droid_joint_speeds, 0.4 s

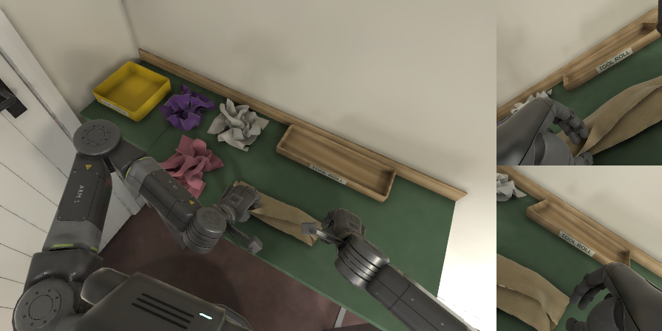R joints 123 52 -109 127 64 -63 84, 483 -139 70, 0 17 -98, 100 4 1, 17, tips 15 31 124, 24 63 125, 6 63 125, -10 41 66, -21 39 60. L joints 102 35 -96 136 37 -93 107, 450 62 43, 24 -11 -97, -97 -5 -23, 18, tips 15 -31 124, 24 -63 126, 6 -63 125, -10 -40 66, -21 -39 60. Torso joints 174. Base. Camera 164 -59 775, 47 23 -85, 49 -87 4

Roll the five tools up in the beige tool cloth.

[0.00, 0.00, 0.00, 0.00, 0.00, 0.00, 0.00, 0.83, 0.000, 0.000, 0.000, 0.000, 0.000, 0.000, 0.000, 0.000, 0.000, 0.000, 0.000, 0.000, 0.000, 0.000, 0.000, -0.01, 0.00, -0.01, 0.01, -0.02, 0.00, 0.00, 0.87, 0.000, -0.010, 0.000, -0.001, 0.013, -0.001, 0.000, 0.013, 0.000, 0.000, 0.000, 0.000, 0.000, 0.000, 0.000, 0.000, 0.000, 0.000, 0.000]
